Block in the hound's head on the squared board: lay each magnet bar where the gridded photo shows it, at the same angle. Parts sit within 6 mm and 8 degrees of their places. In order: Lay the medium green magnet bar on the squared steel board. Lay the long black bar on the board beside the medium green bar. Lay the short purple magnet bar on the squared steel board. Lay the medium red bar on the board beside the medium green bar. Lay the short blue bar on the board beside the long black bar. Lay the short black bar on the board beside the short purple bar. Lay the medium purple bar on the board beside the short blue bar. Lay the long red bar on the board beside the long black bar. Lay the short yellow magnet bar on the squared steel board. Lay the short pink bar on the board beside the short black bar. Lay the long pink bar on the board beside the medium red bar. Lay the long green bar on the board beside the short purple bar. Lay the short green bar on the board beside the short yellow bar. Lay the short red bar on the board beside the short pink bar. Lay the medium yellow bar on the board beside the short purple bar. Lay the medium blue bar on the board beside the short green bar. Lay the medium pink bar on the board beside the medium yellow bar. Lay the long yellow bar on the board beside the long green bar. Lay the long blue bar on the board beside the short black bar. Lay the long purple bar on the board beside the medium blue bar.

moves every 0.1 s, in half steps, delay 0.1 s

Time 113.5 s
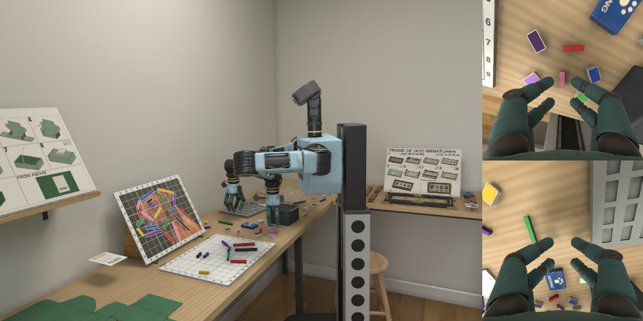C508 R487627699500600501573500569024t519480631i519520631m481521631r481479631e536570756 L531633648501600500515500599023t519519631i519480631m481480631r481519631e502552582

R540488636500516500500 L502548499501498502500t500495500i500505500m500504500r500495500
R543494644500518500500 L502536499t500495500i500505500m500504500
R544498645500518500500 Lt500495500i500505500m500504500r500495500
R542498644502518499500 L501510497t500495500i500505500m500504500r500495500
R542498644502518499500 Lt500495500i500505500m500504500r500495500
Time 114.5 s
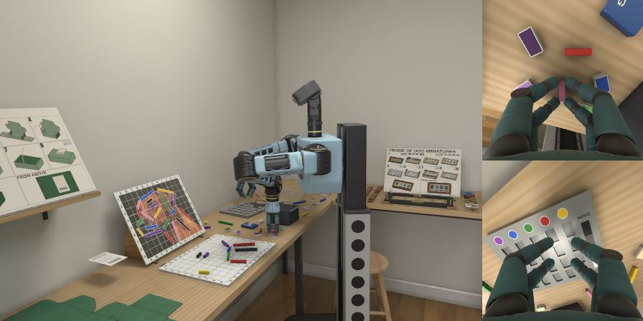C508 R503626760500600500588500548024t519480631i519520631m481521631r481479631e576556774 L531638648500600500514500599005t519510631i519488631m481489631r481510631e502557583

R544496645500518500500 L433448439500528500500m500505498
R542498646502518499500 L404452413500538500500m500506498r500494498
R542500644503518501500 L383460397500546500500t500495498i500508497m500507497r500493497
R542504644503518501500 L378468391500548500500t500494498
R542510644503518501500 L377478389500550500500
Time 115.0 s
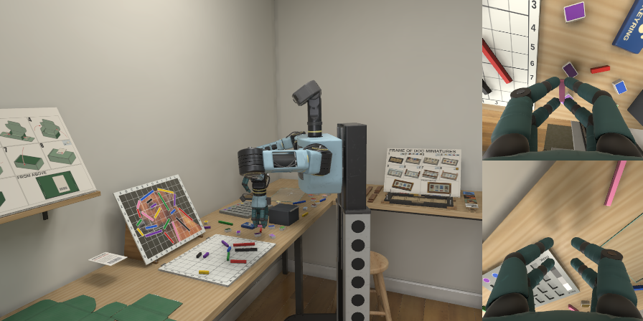C508 R512626791500600499594500535024t519480631i519520631m481521631r481479631e584552774 L513628633500600501537499593005t519510631i519489631m481489631r481509631e506548563

R542518640502516499500 L377486389498550501500
R536528623502514499500 L375494390498550501500t500495498e543498437
R529536600502512499500 L375498390498548501500e536498451
R518542565 L374500388498548501500
R510542535504506500500 L374500388498548501500
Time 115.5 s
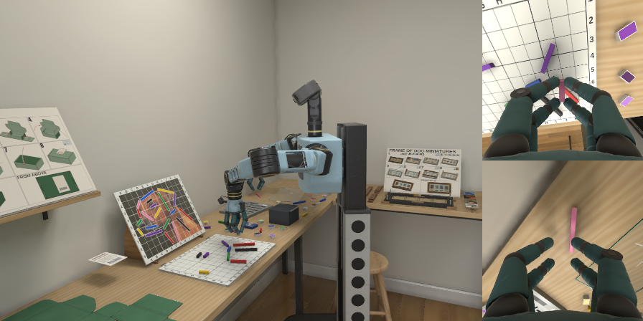C508 R520631819500600499597500525024t519480631i519520631m481521631r481479631e579555774 L486626610501600501568499574004t519509631i519489631m481489631r481509631e517546545

R504530513 L374500388499550503500
R504516503 L376502387499550503500
L376508387499550503500
L379514390498548501500
L391524404498542501500
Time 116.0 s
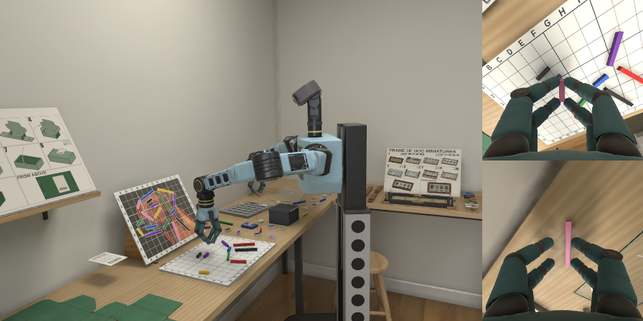C508 R520636822500600500597500523024t519480631i519520631m481521631r481479631e576558774 L460626586501600501589499545004t519509631i519489631m481489631r481509631e519549542

L410532420499536503500
L437540444497526504500
L463542465497516504500
L483532484
hold
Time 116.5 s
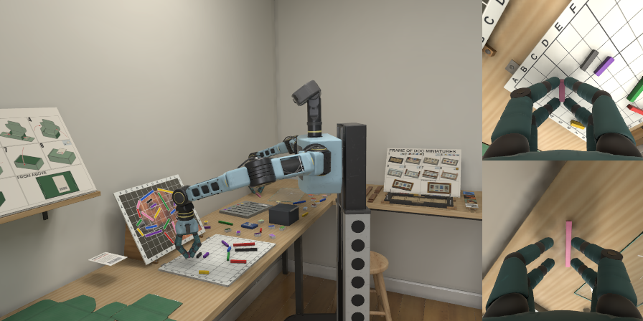C508 R520636822500600500597500523024t519480631i519520631m481521631r481479631e576558774 L444634573501600500597499525004t519509631i519489631m481489631r481509631e513555549

Li500507497m500506498r500494497
Lt500497499i500506498m500504498r500496498
hold
hold
hold
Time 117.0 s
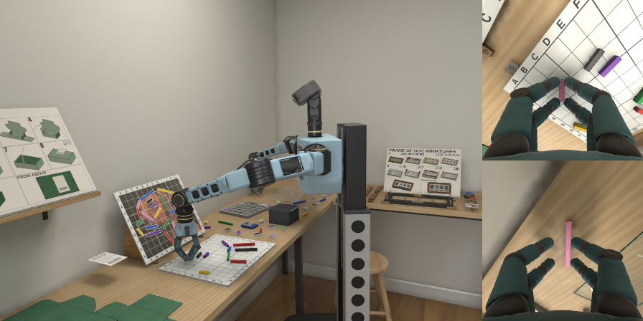C508 R520636822500600500597500523024t519480631i519520631m481521631r481479631e576558774 L443635572500600500597500524005t519510631i519488631m481489630r481510631e513556550

hold
R501498497
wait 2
L504504500
R501496497 L505510502503502501500
L505516502
L503520501
L502520499
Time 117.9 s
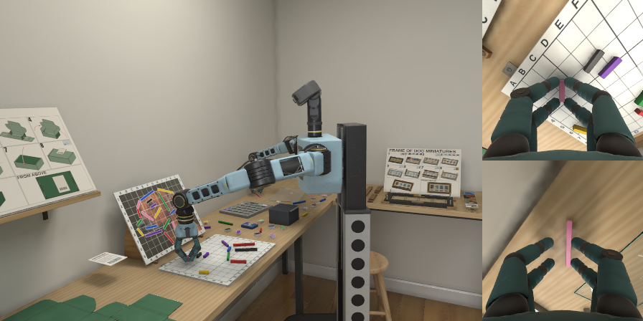C508 R520636822500600500597500523024t519480631i519520631m481521631r481479631e576558774 L444636573500600500597500524005t519510631i519488631m481489630r481510630e513557550

L502516499
L502510499
hold
Lt500495498i500508497m500506498r500494498
hold
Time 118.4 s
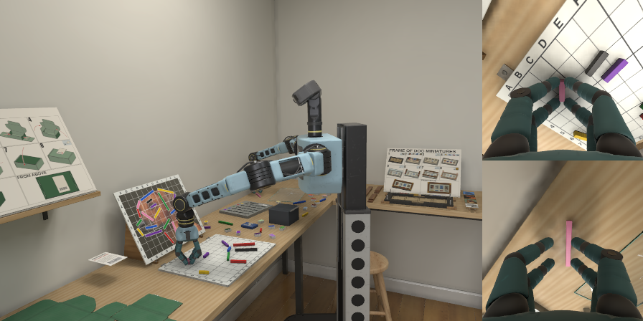C508 R520636822500600500597500523024t519480631i519520631m481521631r481479631e576558774 L444639573500600501597500524005t519510631i519488631m481489630r481510630e513558550

Li500509497m500507498r500493498
Lr500493497
R505496497 Lt500497499i500504499m500503499r500497499
R511494499498500501500 L502502499t499500500i500500499m500500499r500501500
R516494501 L502500499t500502500i500498500m500498500r500502500
R516500501 Lt500504500i500496500m500496500r500504500
R513502500 L503490496t500511500i500491500m500490500r500510500
R509502500 L503476496t500512500i500490500r500511500
